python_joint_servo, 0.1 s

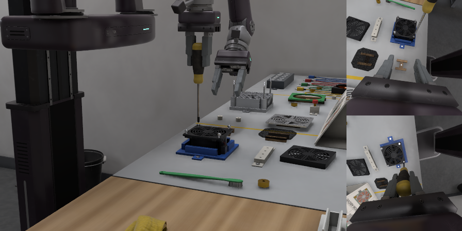R joints -33 10 41 101 0 28 -54, 340 -9 1036, 0 -1 -100, -100 4 0, 30. L joints 16 33 51 88 66 45 11, 372 128 942, 1 -67 -74, -100 0 -1, 55. Torso joints 830. Base. Camera 731 -1068 1163, -39 89 -23, 92 40 0
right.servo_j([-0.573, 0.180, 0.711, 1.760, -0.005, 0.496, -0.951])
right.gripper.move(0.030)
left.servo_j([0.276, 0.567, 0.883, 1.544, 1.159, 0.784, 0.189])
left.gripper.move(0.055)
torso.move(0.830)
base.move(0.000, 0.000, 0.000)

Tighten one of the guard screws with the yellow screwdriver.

right.servo_j([-0.570, 0.184, 0.708, 1.763, -0.012, 0.492, -1.454])
right.gripper.move(0.000)
